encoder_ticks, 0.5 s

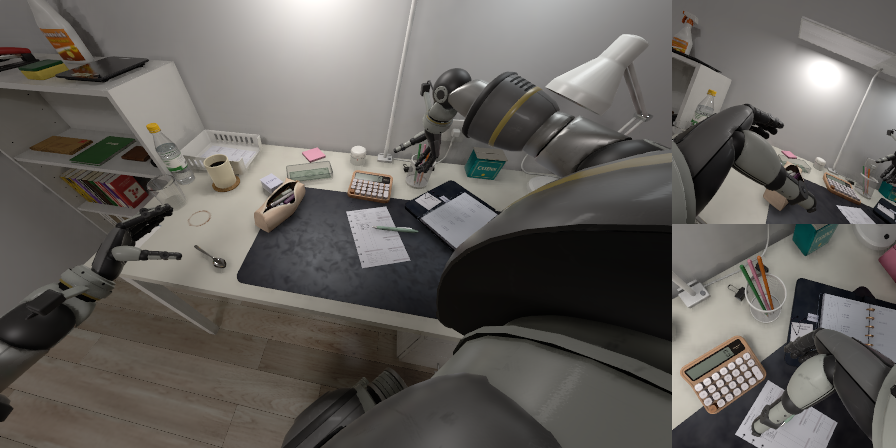R joints 37 76 -15 88 71 -86 124, 560 -531 180, 44 45 -78, -33 -73 -60, 81, tips 13 -10 103, 18 89 104, 3 90 105, -11 90 102, -24 88 86. L joints 62 54 -68 101 11 20 114, 604 65 220, -7 -97 -23, -91 16 -38, 81, tips 13 10 103, 18 -89 104, 3 -89 105, -11 -90 102, -24 -88 86. Torso joints 205. Head -34 50. Camera 215 -44 548, 53 -36 -76, -56 -83 0
2468,2908,1882,3055,2861,1066,3458,81,13,-10,103,18,89,104,3,90,105,-11,90,102,-24,88,86,2758,2658,1274,3197,2171,2279,3341,81,13,10,103,18,-89,104,3,-89,105,-11,-90,102,-24,-88,86,205,1657,2614

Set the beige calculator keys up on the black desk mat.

2480,2876,1889,3029,2849,1057,3595,81,13,-10,103,18,89,104,3,90,105,-11,90,102,-24,88,86,2758,2658,1274,3198,2171,2279,3341,81,13,10,103,18,-89,104,3,-89,105,-11,-90,102,-24,-88,86,205,1656,2614
